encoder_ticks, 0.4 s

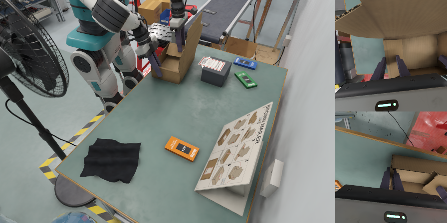R joints 76 26 -126 121 29 -75 -59, 370 -119 757, 43 -4 -90, 8 100 0, 9. L joints 59 29 -87 105 53 -84 73, 414 89 788, 14 0 -99, -7 -100 -1, 37. Torso joints 394. Base. Camera 664 -867 1390, -21 62 -75, 95 33 0
2911,2347,611,3423,2381,1197,1378,9,2722,2378,1062,3245,2653,1092,2881,37,394,0,0,2048

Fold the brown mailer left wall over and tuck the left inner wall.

2907,2346,609,3418,2376,1202,1378,0,2691,2379,1048,3214,2622,1139,2869,34,393,0,0,2048
